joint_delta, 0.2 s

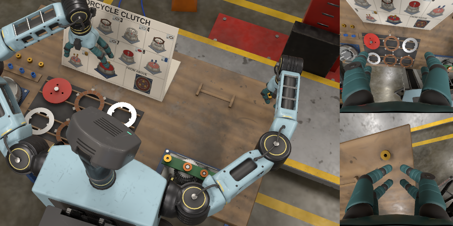R joints 87 45 -89 50 -91 88 -67, 595 -411 63, 0 0 -100, -31 -95 0, 15, tips 19 -16 131, 19 15 131, -19 16 131, -19 -16 131. L joints 127 47 -97 98 -62 106 -36, 436 199 306, 0 0 -100, 0 -100 0, 112, tips 19 66 131, 19 -66 131, -19 -66 131, -19 66 131. Torso joints 680. Base. Camera -236 -254 1466, 43 12 -90, 29 -96 1

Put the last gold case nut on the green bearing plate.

R501508501513500500505499t500499500i500500500m500499499r500501499 L503503502506502501504500 B530510500
